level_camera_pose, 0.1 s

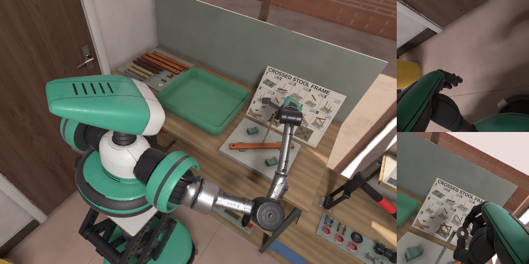R 395 691 743, 0 90 44, 55 -37 75, 10, tips 17 29 107, 18 63 108, 7 44 67, -10 42 59, -22 41 53. L -512 1508 638, 42 88 -22, 89 -45 -12, 96, tips 15 12 123, 21 -106 124, 4 -106 125, -13 -107 122, -28 -104 102. Base. Camera 1829, 4 75 66, 100 -6 0
R599673436500590544555463575010t500500500i500500500m500500500r500500500l500500500 L372877409542588478589455488096t500500500i500500500m500500500r500500500l500500500 B500500500

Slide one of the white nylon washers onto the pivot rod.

R598673437498589546556463574006t500501498i501496498
